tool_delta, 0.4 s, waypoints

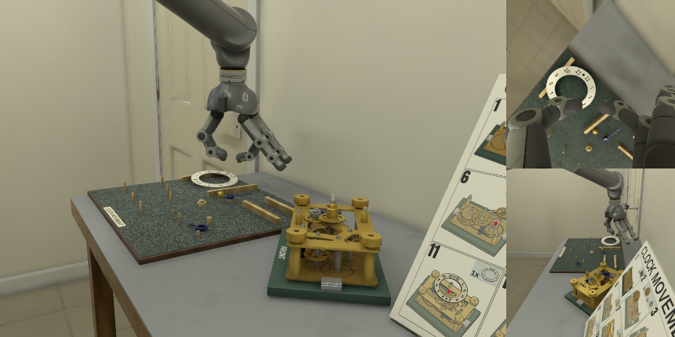R -47 198 956, -2 100 9, 95 4 -31, 22, tips 0 -25 158, 30 120 161, 0 20 160, -30 122 159. Base. Camera 267, 0 22 97, 100 -1 0

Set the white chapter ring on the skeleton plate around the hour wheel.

R500500503500500500501t500500500i500502498m500501500r500503497 B500500499
